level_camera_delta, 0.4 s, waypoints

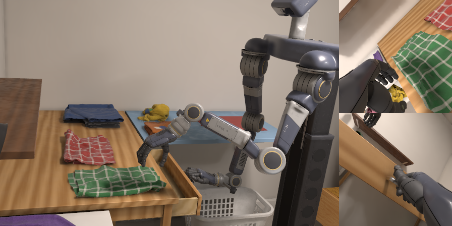R 150 785 1582, -81 53 -23, -51 -85 -16, 0, tips 54 100 78, 22 60 95, 4 58 92, -13 62 98, -31 63 73. L -13 540 1259, -7 100 -1, 99 7 11, 51, tips 14 -14 124, 21 -79 125, 4 -80 125, -12 -80 121, -28 -82 110. Base. Camera 1493, 2 27 96, 100 -9 0

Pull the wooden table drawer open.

R539501512499499500500t500500500i500499499m500499499r500499499l500498500 L501500500500500500501t500500500i500500499m500500500r500500500l500500500 B500500500
